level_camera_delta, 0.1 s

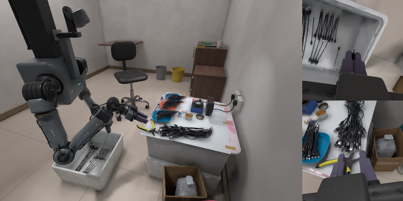R -39 515 678, 83 55 7, 9 0 -100, 28. L -376 845 940, 9 100 -3, 99 -9 -8, 6. Base. Camera 1144, 0 49 87, 100 1 0

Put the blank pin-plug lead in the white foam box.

R500500500 L482546481500512507494 B500500500
